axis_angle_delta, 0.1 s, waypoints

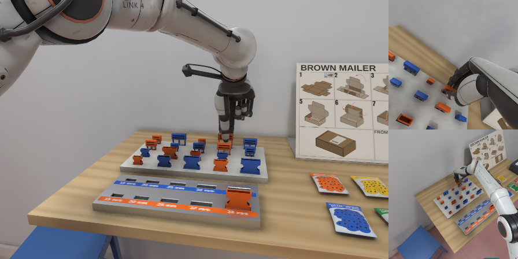R 790 -361 62, 4 -1 -100, 99 -12 4, 8, tips 21 51 177, 34 80 178, 9 81 178, -14 57 85, -30 57 77. Base. Camera 3 -318 318, 95 7 -30, 7 -100 -1

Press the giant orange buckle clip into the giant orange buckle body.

position: -4.2 -0.3 4.7; gripper: 0.0; thumb: 0.1 1.3 -0.4; index: -0.2 -0.8 -0.3; middle: 0.0 -0.5 -0.2; ring: -0.1 0.1 -0.5; little: 0.0 0.1 -0.3
base: 0.0 0.1 0.0
